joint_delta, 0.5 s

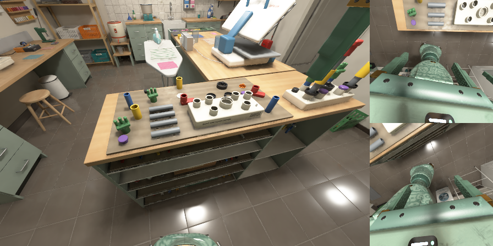R joints 170 51 -117 111 -89 133 -172, 325 -248 360, 0 0 -100, 0 -100 0, 110. L joints 159 17 -100 75 -94 143 -173, 375 82 457, 6 0 -100, 1 -100 0, 110. Torso joints 293. Base. Camera 163 0 429, 69 -2 -72, -3 -100 0

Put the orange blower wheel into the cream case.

R500500500499499501499500 L500499499498500501499500 B543438534
